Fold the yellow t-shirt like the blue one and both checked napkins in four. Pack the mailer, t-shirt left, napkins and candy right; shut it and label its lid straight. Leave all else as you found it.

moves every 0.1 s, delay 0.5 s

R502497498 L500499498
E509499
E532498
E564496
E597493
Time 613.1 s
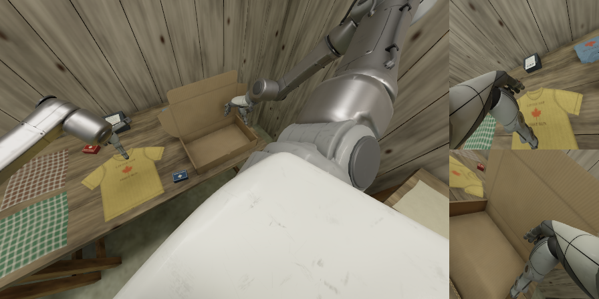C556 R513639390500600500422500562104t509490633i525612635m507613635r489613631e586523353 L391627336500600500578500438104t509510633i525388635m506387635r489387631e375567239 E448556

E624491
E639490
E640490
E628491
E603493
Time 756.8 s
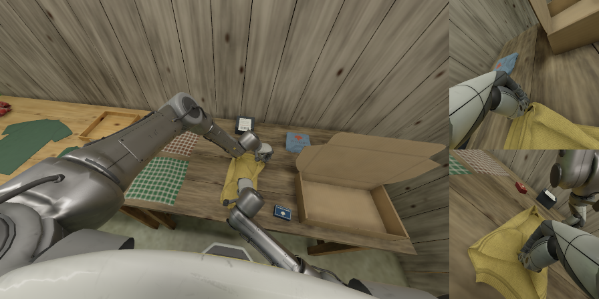C552 R518679320500600500507500600000t519550631i519564635m506558634r488557632e573646229 L553678368500600500407500464000t520443629i523436636m506447632r488444632e465572337 E509552

Rt503527485 Lt505460477i493527487m499512493
Rt503527485i498475489 Lt505462479
Rt503527484 Lt504465479
R500498500t503527484i498474488r500499500 L499497499t504467480m500502499
R501495500t503527484m500490495 L498495500t504467480
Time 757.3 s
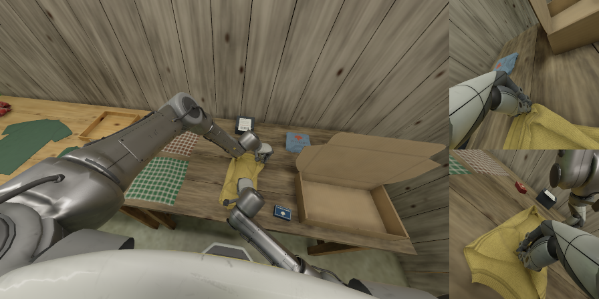C552 R519678319500600500507500600000t519552630i526561635m506558634r488556632e573646228 L553678368500600500407500464000t518451635i526443637m506447635r488449632e465572337 E509552

R501493499500499500500t503527484 L498494500t504467480
R501491499t503527484 L498493500500501500500t504467480
R501490499500499500500t503527484 L498491500t504467480
R501489499500499500500t503527484 L497491500t504467480
R502489499500499500500t503527484 L497491500500501500500t498509502i498504499m501488506r500496500
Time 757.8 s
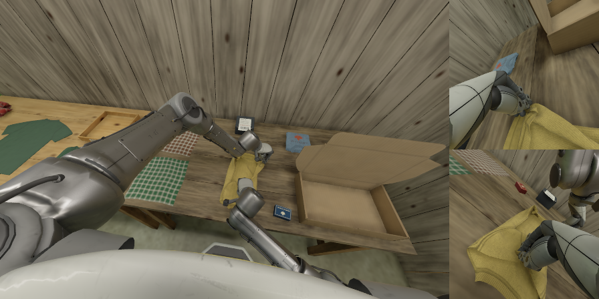C552 R519678320500600500507500600000t519552630i524563636m505558634r488555632e573646229 L553678368500600500407500464000t519445633i527441637m505458629r488449632e465572337 E509552

R502489499500498499500t503527484 L497491500t498510502
R502489499t503527484 L498491501t499509501
R501489499500499500500t503527484 L498491500t499505500i499503499
R501490499t503527484 L497492500500501500500t499503500
R502490499500499500500t503527484 L497493500t500501500i499503499m500494503
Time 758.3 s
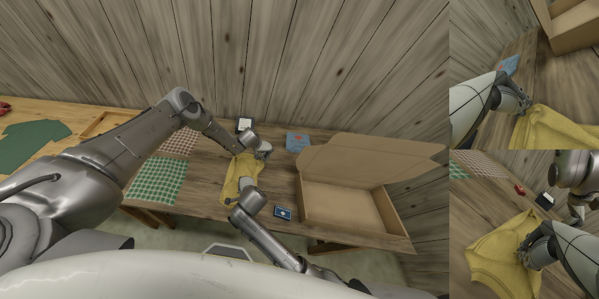C552 R519674319500600500505500600000t519552630i526562636m505558634r488554632e574646229 L552674368500600500406500465000t519445633i527441637m505458630r488449632e464568338 E509552

R501492499t503527484 L498494500t500500499i500503499
R501493499t503527484 L499495500
Rt503527484 L499496499
Rt503527484
Rt503527484 Li499501500
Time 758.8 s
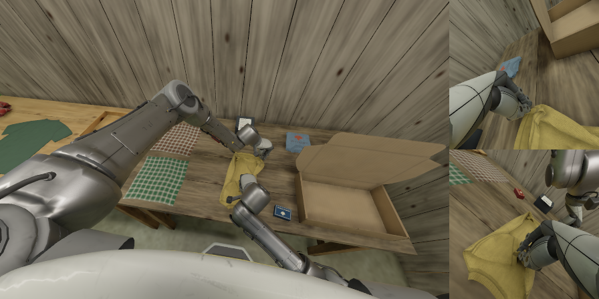C552 R520668319500600500503500600000t519552630i526562636m505558634r488554632e574645231 L551670369500600500406500466000t518452633i526443637m506452632r488445632e463564339 E509552

Rt503527484 Lm500493503
Rt503527484 Li500501500
Rt503527484
Rt503527484
Rt503527484 L500500498500501500500t500500499i500499500r500499500
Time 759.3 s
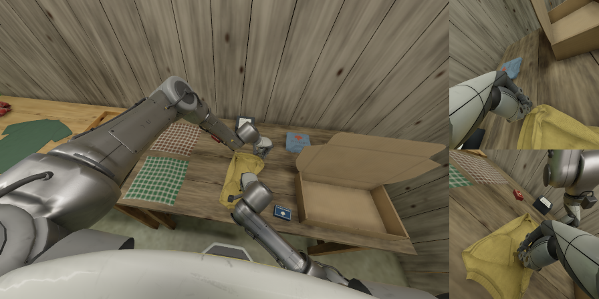C552 R521666319500600500502500600000t519552630i526562636m505558634r488554632e575645231 L550668369500600500406500467000t518453632i526445636m506452632r488445632e462562340 E509552

Rt503527484 L500501498t499504500i501496500m500496500r500497500
Rt503527484 L500502497500501499500t499506500i500494501m500495500r500496500
Rt503527484 L501502497500502499500t498510501i500490501m500491501r500492500
Rt503527484 L501503497500502500500t499505501i501489502m500496501r500496500
Rt503527484 L501504497500502500500t499505501i501489501m500495500r500494500
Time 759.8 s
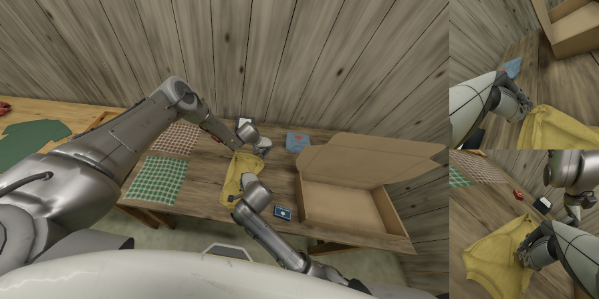C552 R521666319500600500502500600000t519552630i526562636m505558634r488554632e575645231 L550668369500600500406500467000t518454632i527444636m506446635r488445632e462562340 E509552

Rt503527484 L501505497500502500500i501491500r500497500
Rt503527484 L501506497500502500500t499505500i500493498m501495499r500494500
Rt503527484 L500506497t500501500i500496499m501499500r500499500
Rt503527484 L500506498t500502500i499497499m500497500r500497500
Rt503527484 L500506498t499505500i499495499m500494500r500495500
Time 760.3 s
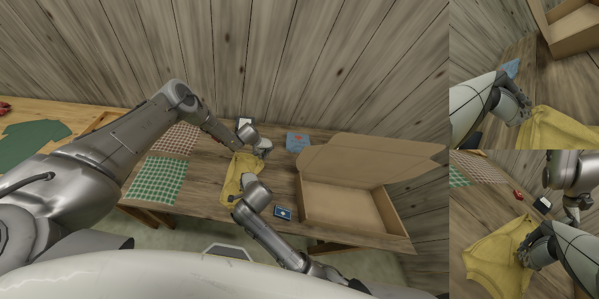C552 R521666319500600500502500600000t519552630i526562636m505558634r488554632e575645231 L551669368500600500405500470008t516463633i526440637m506437636r488438632e463563339 E509552

Rt503527484 L500506498t499507501i499494499m500492500r500492500
Rt503527484 L500506499
Rt503527484 L499505499i500497500
Rt503527484 L499503499t500501500
Rt503527484 L499501499
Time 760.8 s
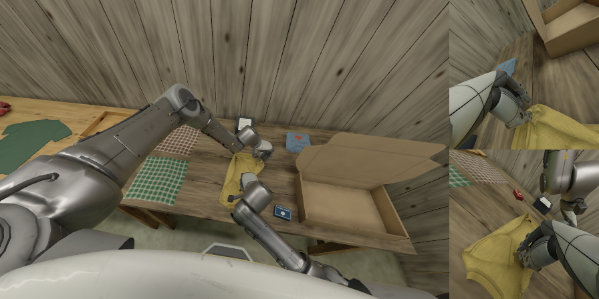C552 R521666319500600500502500600000t519552630i526562636m505558634r488554632e575645231 L552673367500600500404500472018t516467634i526431637m506433635r488433632e464567338 E509552

Rt503527484
Rt503527484
Rt503527484
Rt503527484
Rt503527484 L499500499
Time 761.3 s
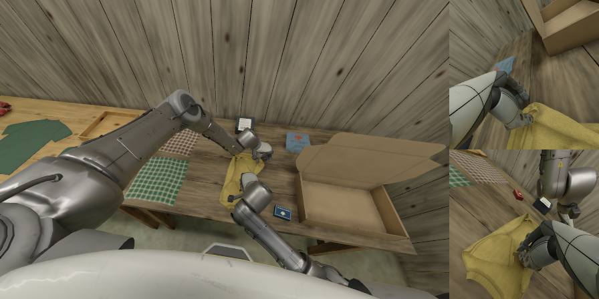C552 R521666319500600500502500600000t519552630i526562636m505558634r488554632e575645231 L552676367500600500404500472032t515474634i525425636m506425635r488425632e464570337 E509552

Rt503527484 L499501499
Rt503527484 L500501499
Rt503527484 L500501499
Rt503527484 L499502499
Rt503527484 L499502499
Rt503527484 L499502499
Rt503527484 L499502499
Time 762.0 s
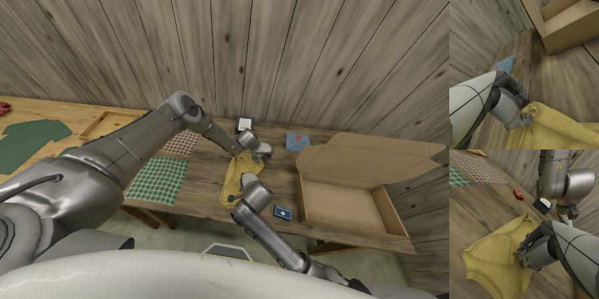C552 R521666319500600500502500600000t519552630i526562636m505558634r488554632e575645231 L552677367500600500404500472032t515474634i525425636m506425635r488425632e464571337 E509552

Rt503527484 L500502498
Rt503527484 L500502498
Rt503527484 L499502499
Rt503527484 Lt500498500i500502500m500502500r500502500
Rt503527484 Lt500496499i500503499r500504500
